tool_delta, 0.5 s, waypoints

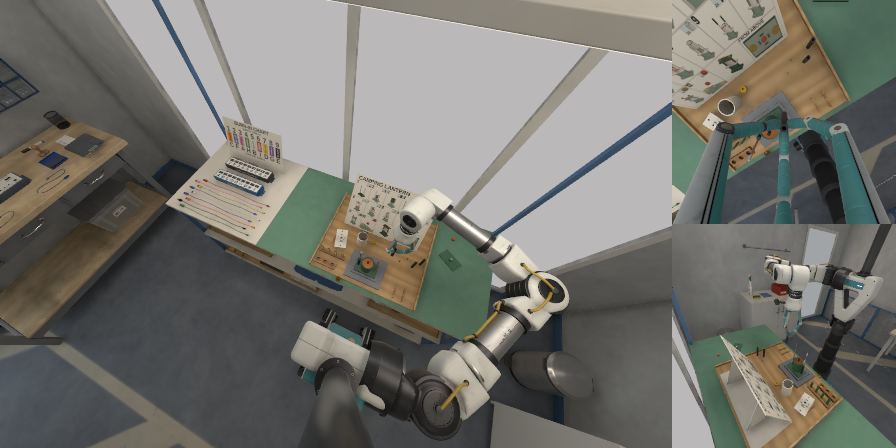R 240 869 350, 0 100 1, 1 1 -100, 8, tips 0 -11 199, 10 6 199, -7 4 200. Base. Camera 1135, 0 88 48, 100 0 0

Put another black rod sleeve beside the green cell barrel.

R446520478499500491492t500507498i490493496m510496496 B500500500
